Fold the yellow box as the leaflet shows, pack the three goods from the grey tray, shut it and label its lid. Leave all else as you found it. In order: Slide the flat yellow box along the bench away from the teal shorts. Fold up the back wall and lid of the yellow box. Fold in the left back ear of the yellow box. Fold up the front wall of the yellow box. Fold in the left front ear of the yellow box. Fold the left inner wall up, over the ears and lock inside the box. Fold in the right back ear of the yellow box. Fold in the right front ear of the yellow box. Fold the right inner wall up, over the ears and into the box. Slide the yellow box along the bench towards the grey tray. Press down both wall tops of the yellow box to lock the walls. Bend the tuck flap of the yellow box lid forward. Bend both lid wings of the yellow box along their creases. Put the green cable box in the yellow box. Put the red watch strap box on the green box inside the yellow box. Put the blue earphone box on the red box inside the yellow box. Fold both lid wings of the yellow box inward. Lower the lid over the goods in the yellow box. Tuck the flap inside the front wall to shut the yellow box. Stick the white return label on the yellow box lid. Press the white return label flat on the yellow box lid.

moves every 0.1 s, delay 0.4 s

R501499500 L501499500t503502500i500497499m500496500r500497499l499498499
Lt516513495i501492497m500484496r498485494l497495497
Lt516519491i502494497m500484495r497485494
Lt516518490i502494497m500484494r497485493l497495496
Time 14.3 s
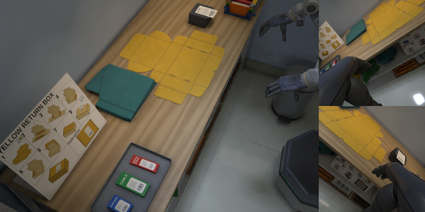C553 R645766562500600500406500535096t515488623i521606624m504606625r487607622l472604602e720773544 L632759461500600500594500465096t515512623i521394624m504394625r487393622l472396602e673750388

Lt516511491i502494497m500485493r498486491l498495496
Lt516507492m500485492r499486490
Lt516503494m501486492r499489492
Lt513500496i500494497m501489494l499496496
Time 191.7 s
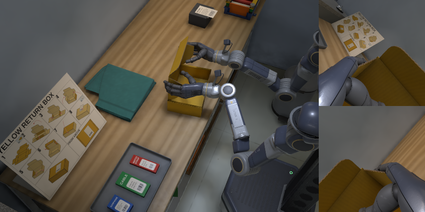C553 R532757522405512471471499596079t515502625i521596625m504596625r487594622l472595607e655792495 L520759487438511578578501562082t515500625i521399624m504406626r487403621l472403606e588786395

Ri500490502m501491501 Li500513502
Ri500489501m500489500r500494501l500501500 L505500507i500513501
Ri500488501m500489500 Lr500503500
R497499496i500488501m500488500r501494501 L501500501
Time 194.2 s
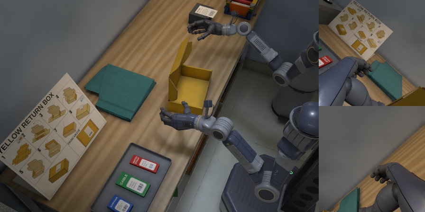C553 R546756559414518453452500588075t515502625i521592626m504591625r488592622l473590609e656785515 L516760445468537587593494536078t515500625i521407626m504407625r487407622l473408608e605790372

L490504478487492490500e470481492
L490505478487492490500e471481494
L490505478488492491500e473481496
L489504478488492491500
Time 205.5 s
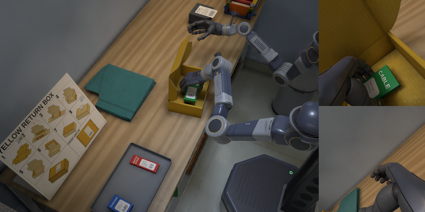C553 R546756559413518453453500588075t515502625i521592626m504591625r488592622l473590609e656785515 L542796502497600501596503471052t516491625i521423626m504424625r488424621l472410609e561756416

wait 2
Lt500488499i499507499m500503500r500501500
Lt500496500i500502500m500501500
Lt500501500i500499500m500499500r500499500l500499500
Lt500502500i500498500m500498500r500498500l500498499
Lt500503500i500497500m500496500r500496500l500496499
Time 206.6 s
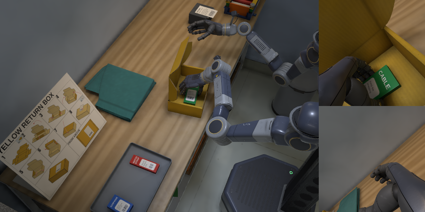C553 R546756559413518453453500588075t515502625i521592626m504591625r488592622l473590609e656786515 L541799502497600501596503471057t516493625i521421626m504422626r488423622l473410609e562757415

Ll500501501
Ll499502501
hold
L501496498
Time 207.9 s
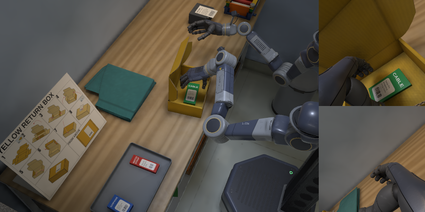C553 R546756559413518453453500588075t515502625i521592626m504591625r488592622l473590609e656785515 L543781495497600501597503475076t515499625i521408626m504408626r488407622l472406607e558752414

L493499457499487499500
L487501463500486499500
L482501468500484499500e498499481
L478502472499482500500e491486482
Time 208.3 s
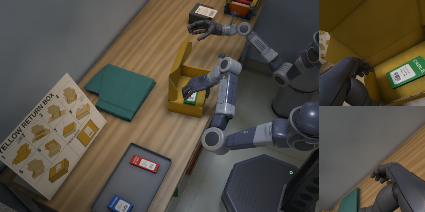C553 R546756559413518453453500588075t515502625i521592626m504591625r488592622l473590609e656786515 L544777475499600501599501488076t515499625i521408626m504408626r488407622l472406607e556755402

L476502474499482500500e488480483
L475502475500482500500e490481484
L475502475500481500500e492483486
L475501475500481500500e493484488
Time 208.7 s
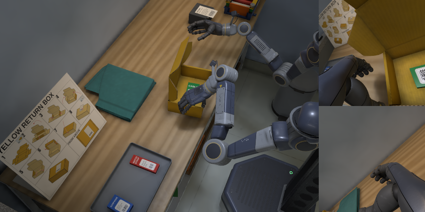C553 R546756559413518453453500588075t515502625i521592626m504591625r488592622l473590609e656785515 L537777460500600500599500512076t515499625i521408626m504408626r488407622l472406607e556758392

L475501475500482500500e495487489
L475502475500482500500e496489491
L475502475500482500500e497490493
L475501475500482501500e498492495
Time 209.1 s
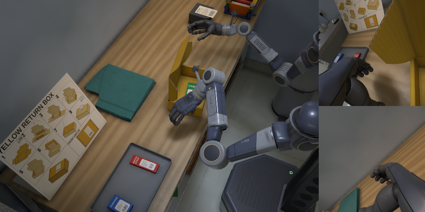C553 R546756559413518453453500588075t515502625i521592626m504591625r488592622l473590609e656785515 L526778449500600500592500539076t515499625i521408626m504408626r488407622l472406607e552750385

L476502475500482501500e498493496
L476502475500482500500e498495499
L475502475499482500500e498495501
L475503474499483500500
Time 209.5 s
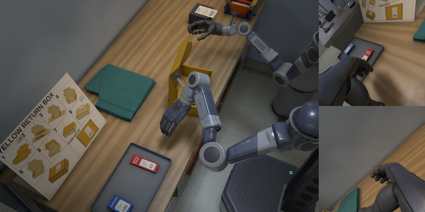C553 R546756559413518453453500588075t515502625i521592626m504591625r488592622l473590609e656786515 L514779438500600500577500563076t515499625i521408626m504408626r488407622l472406607e550745380

L475504473500484501500
L475507470500487501500
L475510467500491500500
L475514465500495500500e502499489
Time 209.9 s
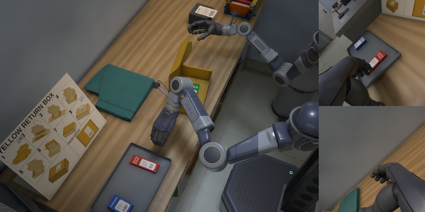C553 R546756559413518453453500588075t515502625i521592626m504591625r488592622l473590609e656786515 L503781427500600499557500582076t515499625i521408626m504408626r488407622l472406607e550742379

L476515465500497501500e502499488
L486509477
hold
L501499500
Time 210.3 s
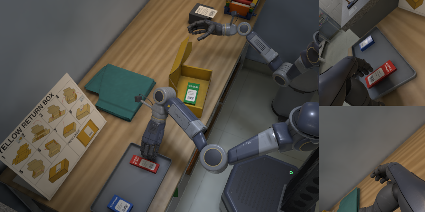C553 R546756559413518453453500588075t515502625i521592626m504591625r488592622l473590609e656786515 L491785413501600500541500591076t515499625i521408626m504408626r488407622l472406607e550742377

hold
L501500500
L497506498
L492512497500499500500
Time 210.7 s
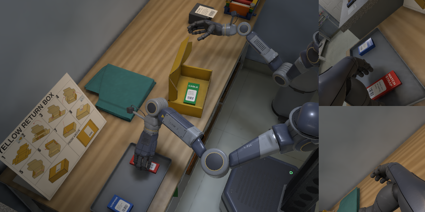C553 R546756558413518453453500588075t515502625i521592626m504591625r488592622l473590609e656786515 L486788405500600500540500592076t515499625i521408626m504407626r488407622l472406607e551742373

L492516497500498500500
L496516498
L499510499
L500502499
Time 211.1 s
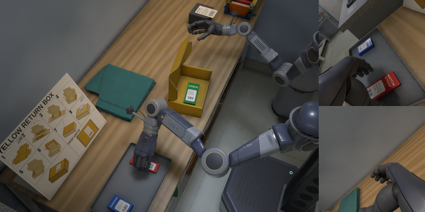C553 R546756559413518453453500588075t515502625i521592626m504591625r488592622l473590609e656786515 L485789405500600500540500592076t515499625i521408626m504407626r488407622l472406607e551742374

hold
hold
hold
hold
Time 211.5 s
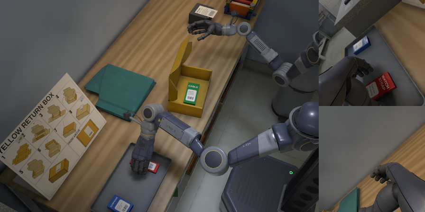C553 R546756559413518453453500588075t515502625i521592626m504591625r488592622l473590609e656786515 L482796404500600500538500592076t515499625i521408626m504407626r488407622l472406607e551744376

L502498500
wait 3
L501505500t500496500i500503500m500505500r500505500l500504501
L501509500
L501507500i500503500r500505500l500504501
Lt499496500i500503500m500505500r500505500l500508501
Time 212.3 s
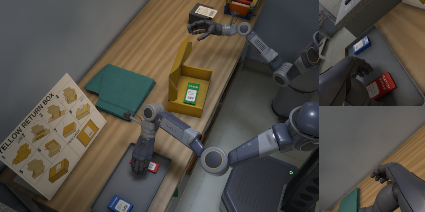C553 R546756559413518453453500588075t515502625i521592626m504591625r488592622l473590609e656786515 L483795404500600500538500592076t515499625i521408626m504407626r488407622l472406607e551744376

Lt499496500i500503500m500505500r500505500
Li500504500m500505500r500505500l500506500
Lt500496500i500504500m500505500r500505500l500505500
Lt500496500i500504500m500505500r500505500l500505500
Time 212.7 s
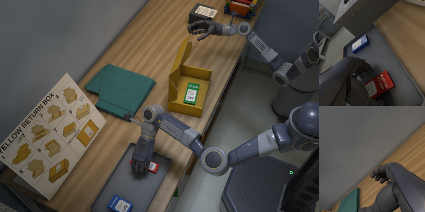C553 R546756559413518453453500588075t515502625i521592626m504591625r488592622l473590609e656786515 L482798404500600500538500592069t516496625i521411626m504412626r488412622l472410608e551745377

Lt500496500i500504500m500505500r500505500l500506500
Lt500496500i500504500m500506500r500505500l500505500
Lt500496500i500504500m500506500r500505500l500505500
Lt500496500i500505500m500506500r500505500l500505500
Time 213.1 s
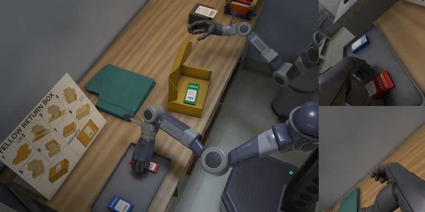C553 R546756559413518453453500588075t515502625i521592626m504591625r488592622l473590609e656786515 L483798404500600500538500592061t515492625i521415626m504418626r488418622l472418609e551745377

Lt500495500i500505500m500506500r500505500l500505500
Lt500495500i500505500m500506500r500505500l500505500
Lt500495500i500506500m500506500r500505500l500505500
Lt500500499i500506500m500501500r499505500l500505500
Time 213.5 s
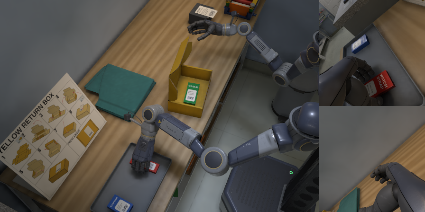C553 R546756559413518453453500588075t515502625i521592626m504591625r488592622l473590609e656786515 L482798404500600500538500592050t515487625i521420626m504425626r488424622l472425609e551745376

Li500506500m500500499r500505500l500505500
Li500506500r499500500l500505500
Lt500499500i500506499r500499500l500505500
Lt500495500i500502499m500501499r500501500l500499500
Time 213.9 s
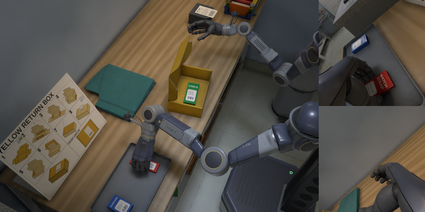C553 R546756559413518453453500588075t515502625i521592626m504591625r488592622l473590609e656786515 L482798404500600500538500592041t515484625i521426626m504430626r488430622l472431609e551745376

L503495501t501489500i500504499m500503500
L505485505t501483498i500506498m500504499r500502499
L509476511t501483497i500508498m500504499r500503499
L513473518t501483497i500511497m500506498l500501500e495489506
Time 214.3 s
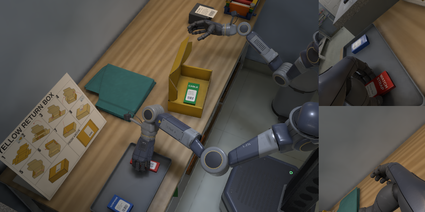C553 R546756559413518453453500588075t515502625i521592626m504591625r488592622l473590609e656786515 L482798404500600499538500592040t515486624i521432626m504430625r487431622l472437609e551745377

L517474524500501500500i500511498r500501500l500502500e495489508
L522477528500504500500e497493508
L525481529500508500500e498497507
L526486527500510499500e499499506
